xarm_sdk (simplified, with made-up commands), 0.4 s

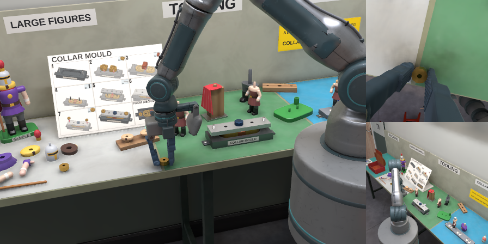R 399 372 14, 0 0 -100, -26 -97 0, 28. Base. Camera -608 779 691, 81 -37 -45, -44 -90 -5
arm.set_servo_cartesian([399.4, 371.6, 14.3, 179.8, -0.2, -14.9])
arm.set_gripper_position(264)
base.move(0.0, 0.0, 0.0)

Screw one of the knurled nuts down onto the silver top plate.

arm.set_servo_cartesian([398.9, 370.6, 15.8, 179.8, -0.2, -14.9])
arm.set_gripper_position(9)
